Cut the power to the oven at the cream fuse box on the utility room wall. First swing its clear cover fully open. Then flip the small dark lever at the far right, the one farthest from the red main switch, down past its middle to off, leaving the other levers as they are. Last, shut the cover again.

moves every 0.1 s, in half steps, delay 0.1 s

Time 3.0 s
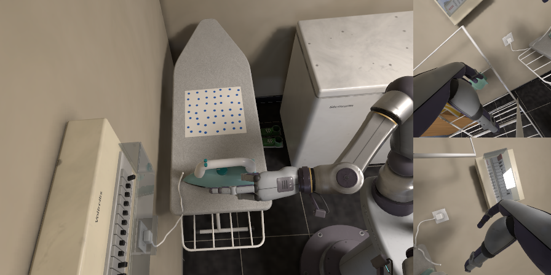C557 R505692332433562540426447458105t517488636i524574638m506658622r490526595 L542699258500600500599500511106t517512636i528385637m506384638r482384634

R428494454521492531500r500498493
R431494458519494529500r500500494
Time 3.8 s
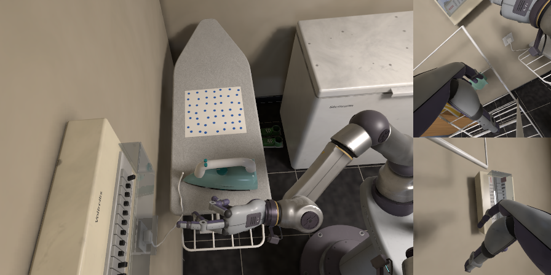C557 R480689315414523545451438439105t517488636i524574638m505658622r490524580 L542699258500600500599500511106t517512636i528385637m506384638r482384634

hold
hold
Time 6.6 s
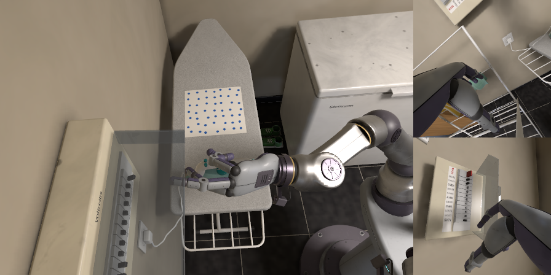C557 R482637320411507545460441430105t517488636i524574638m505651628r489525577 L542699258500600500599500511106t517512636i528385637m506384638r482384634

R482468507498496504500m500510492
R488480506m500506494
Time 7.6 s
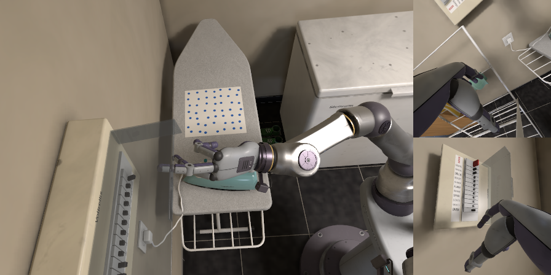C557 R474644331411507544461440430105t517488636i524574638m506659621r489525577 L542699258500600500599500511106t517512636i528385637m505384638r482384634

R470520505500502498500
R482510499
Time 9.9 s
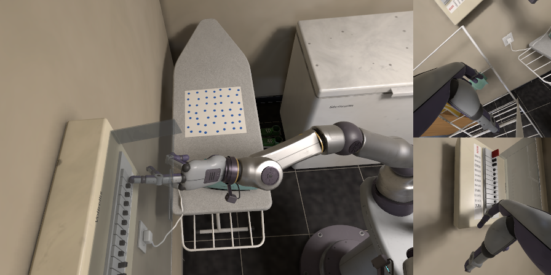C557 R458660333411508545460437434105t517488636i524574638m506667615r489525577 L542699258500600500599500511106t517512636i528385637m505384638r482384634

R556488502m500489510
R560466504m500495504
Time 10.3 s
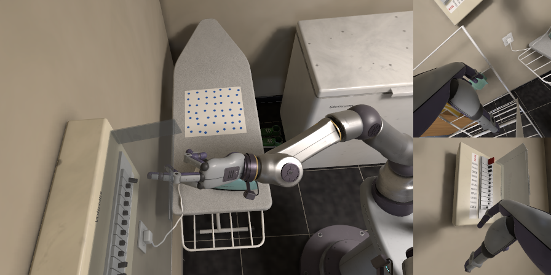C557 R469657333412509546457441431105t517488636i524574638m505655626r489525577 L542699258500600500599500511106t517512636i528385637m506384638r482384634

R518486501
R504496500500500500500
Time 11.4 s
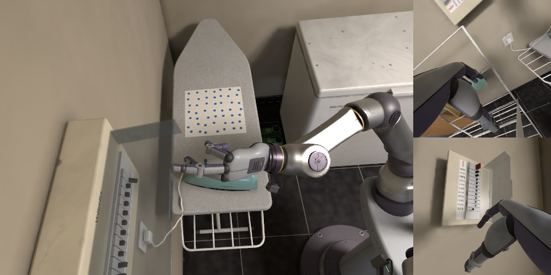C557 R482647332411509545458442430105t517488636i524574638m506654627r489525577 L542699258500600500599500511106t517512636i528385637m505384638r482384634

R545436482500498500500
R530430485500498500500
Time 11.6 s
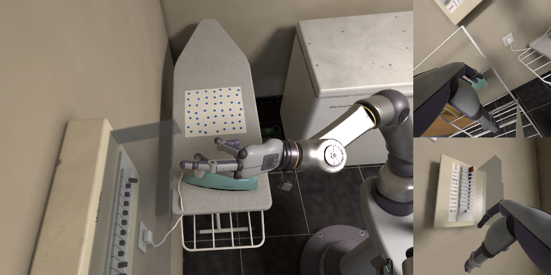C557 R488640330411509544459442430105t517488636i524574638m506654627r489525577 L542699258500600500599500511106t517512636i528385637m506384638r482384634

R510432486500498500500
R488440488500496502500
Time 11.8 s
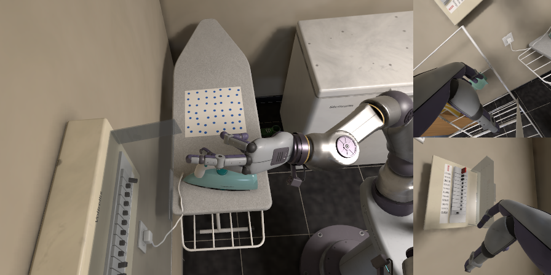C557 R490633328411510544459442430105t517488636i524574638m506654627r489525577 L542699258500600500599500511106t517512636i528385637m505384638r482384634

R474452495
R462476497500498502500
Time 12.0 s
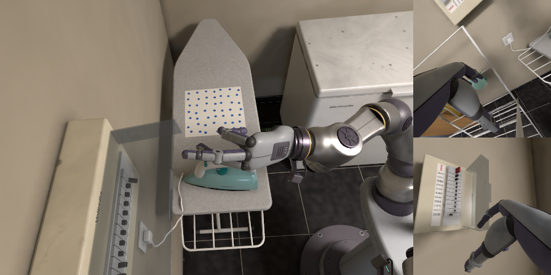C557 R488626327410509542461442429105t517488636i524574638m505654627r489525577 L542699258500600500599500511106t517512636i528385637m505384638r482384634

R458500497500498500500
R474532501502500496500
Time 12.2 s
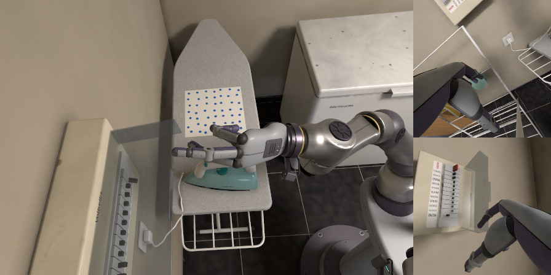C557 R484625327410509541461442429105t517488636i524574638m506654627r489525577 L542699258500600500599500511106t517512636i528385637m505384638r482384634

R500556502502502492500
R518572505502502490500
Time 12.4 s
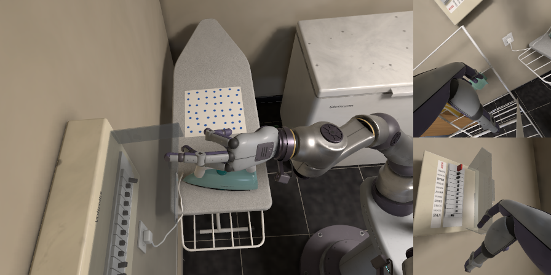C557 R482629327410511542460443428105t517488636i524574638m506654626r489525577 L542699258500600500599500511106t517512636i528385637m506384638r482384634

R522582501504500490500
R512584504504500490500
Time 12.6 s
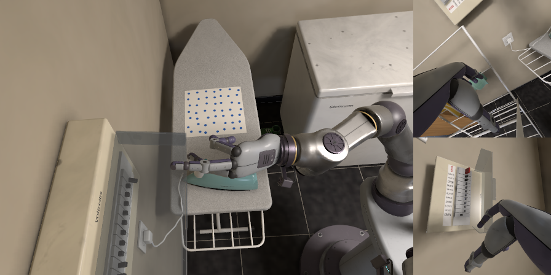C557 R484638327411514542457445428105t517488636i524574638m505654627r489525577 L542699258500600500599500511106t517512636i528385637m505384638r482384634

R500586500502500488500
R484584501502500488500
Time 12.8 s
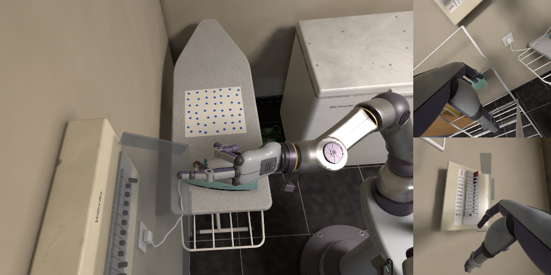C557 R485647327411516543456447427105t517488636i524574638m506654627r489525577 L542699258500600500599500511106t517512636i528385637m506384638r482384634

R470580501502502490500
R458570499502502490500
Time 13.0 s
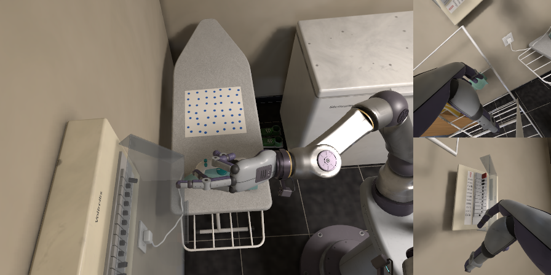C557 R483656327412520543453450427105t517488636i524574638m505654627r489525577 L542699258500600500599500511106t517512636i528385637m506384638r482384634

R454556500502500490500
R454542500502500492500
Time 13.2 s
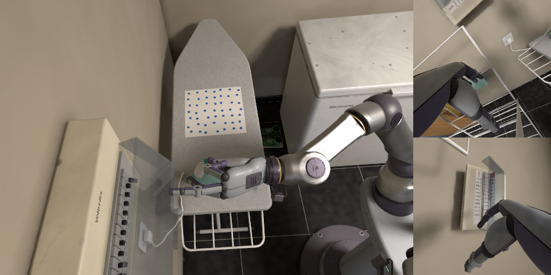C557 R478663327413522544451452427105t517488636i524574638m505654627r489525577 L542699258500600500599500511106t517512636i528385637m506384638r482384634

R460530499502500494500
R466520497
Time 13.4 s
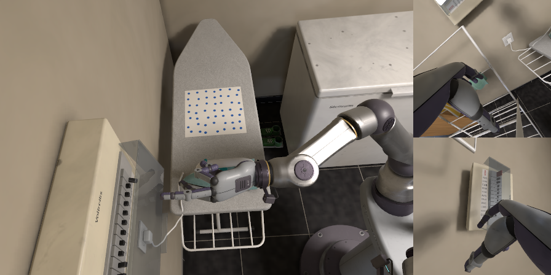C557 R475667327413524544450453427105t517488636i524574638m506654627r489525577 L542699258500600500599500511106t517512636i528385637m506384638r482384634

R468516499500500498500
R470510499502500498500
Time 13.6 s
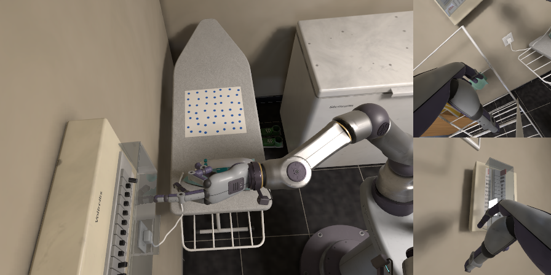C557 R470669327413525543450454427105t517488636i524574638m505653627r489525577 L542699258500600500599500511106t517512636i528385637m505384638r482384634

R472508501
R474510505
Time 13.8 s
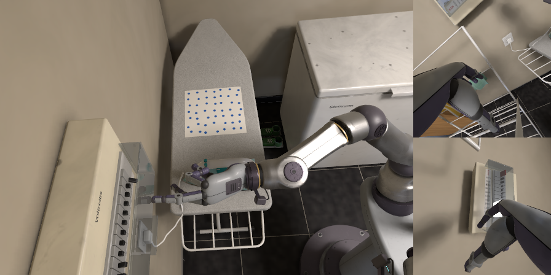C557 R469669326412524541453454425105t517488636i524574638m506649630r489525577 L543699258499600500599501511106t517512636i528385637m506384638r482384634

hold
Rm500506496
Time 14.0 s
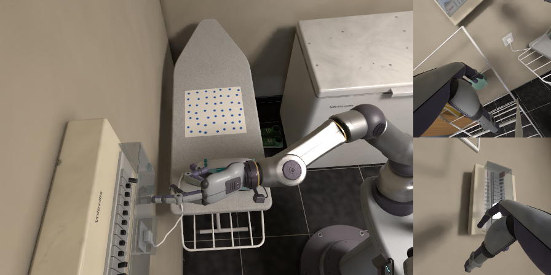C557 R469669326411524539455453424105t517488636i524574638m506649630r489525577 L543699258499600500599501511106t517512636i528385637m505384638r482384634

hold
R484508495t500508501i503527501m500476510r500508522
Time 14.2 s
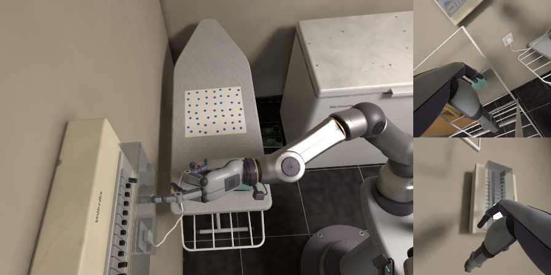C557 R468669328411524538455454424105t517488636i524574638m506653627r489525577 L543699258499600500599501511106t517512636i528385637m505384638r482384634

R506506490500514496500t500502501i504539500m500450513r497549555
R532506489502514496500t500498499i503534499m500450513r493588553
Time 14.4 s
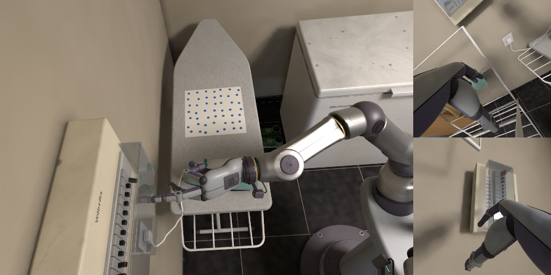C557 R468670329411525538455454423105t517489636i525578639m505657624r489525581 L543699258499600500599501511106t517512636i528385637m505384638r482384634

R566504502504514496500t500495499m500461507
R589512515504512492500i501507498m500496500
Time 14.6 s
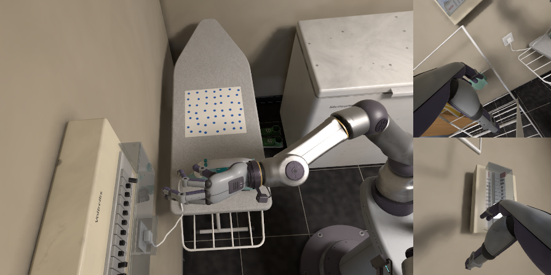C557 R471671327411524539454454424104t517491636i528608639m506615638r487564629 L542699258500600500599500511106t517512636i528385637m505384638r482384634

R595522523500506492500m500507500r498518498
R597526523500504494500m500510500
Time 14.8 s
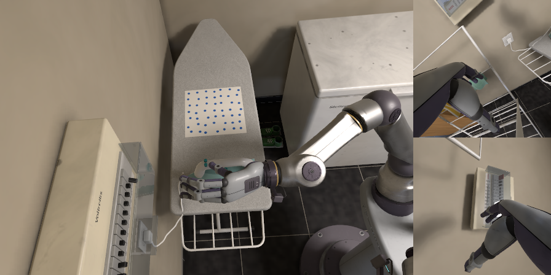C557 R482673329413526543450456426105t517487636i528613638m505607638r483612635 L542699258500600500599500511106t517512636i528385637m506384638r482384634

R587526521
R575524518
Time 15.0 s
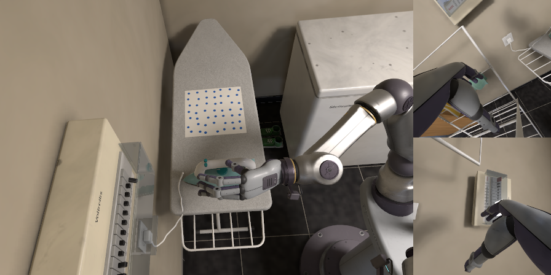C557 R493675332414527543449456426105t517487636i528615637m505614638r482616634 L542699258500600500599500511106t517512636i528385637m506384638r482384634

R552518514500500496500
R534512509
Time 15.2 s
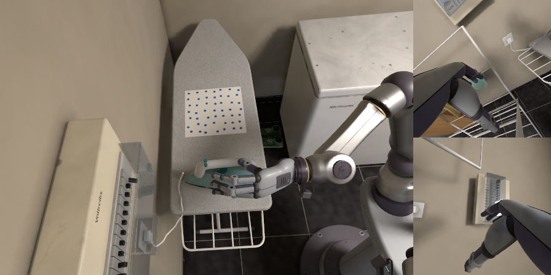C557 R500677333414527544449456426105t517487636i528615637m506615638r482616634 L542699258500600500599500511106t517512636i528385637m506384638r482384634

R518508503
hold
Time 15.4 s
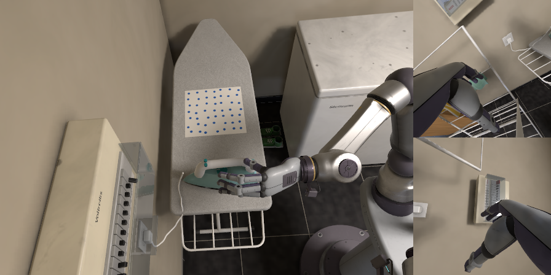C557 R503679334414528543449457426105t517487636i528615637m505615638r482616634 L542699258500600500599500511106t517512636i528385637m505384638r482384634

hold
hold
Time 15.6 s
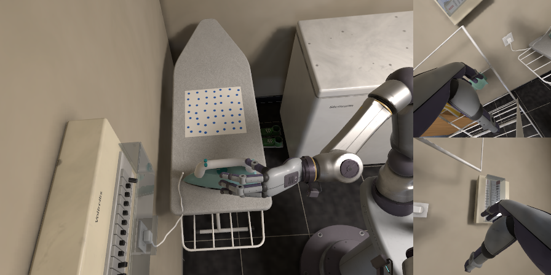C557 R503679334414528544448457426105t517487636i528615637m506615638r482616634 L542699258500600500599500511106t517512636i528385637m506384638r482384634

hold
hold
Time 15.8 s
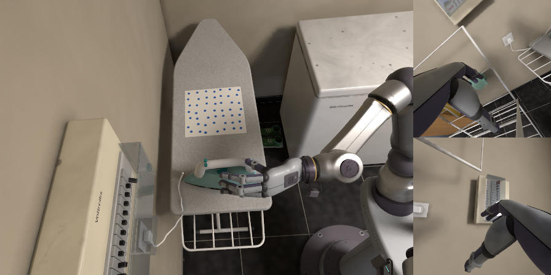C557 R503679334414528544448457426105t517487636i528615637m505615638r482616634 L542699258500600500599500511106t517512636i528385637m506384638r482384634

hold
hold
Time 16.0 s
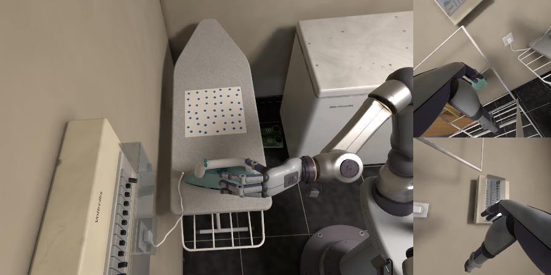C557 R503679334414528544448457426105t517487636i528615637m506615638r482616634 L542699258500600500599500511106t517512636i528385637m506384638r482384634

hold
hold
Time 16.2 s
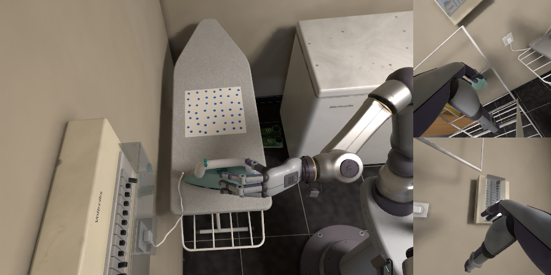C557 R503679334414528544448457426105t517487636i528615637m505615638r482616634 L542699258500600500599500511106t517512636i528385637m505384638r482384634

hold
hold
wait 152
done
